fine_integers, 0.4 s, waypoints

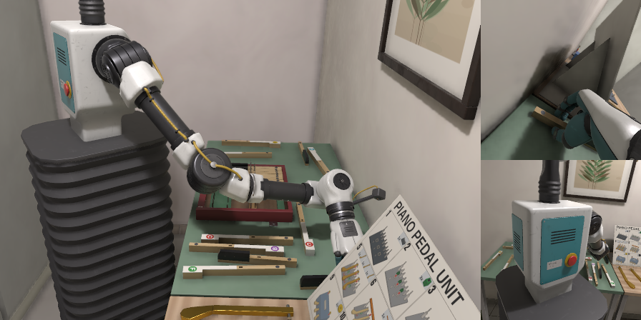R 317 -736 21, -1 -25 -97, -54 -82 21, 19, tips 15 29 124, 24 63 125, 6 64 125, -10 40 66, -21 39 60. Base. Camera -349 -1190 665, 53 74 -42, 82 -57 2
31713,-73556,2096,27834,-8102,867,1923,1491,2943,12423,2367,6344,12497,597,6388,12480,-989,4012,6604,-2147,3908,5966,0,0,0

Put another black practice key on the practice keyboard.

31720,-73558,2070,27831,-8104,876,988,1491,3443,12423,2367,5944,12497,597,5988,12480,-995,4025,6558,-2077,3961,5935,-7,-19,2
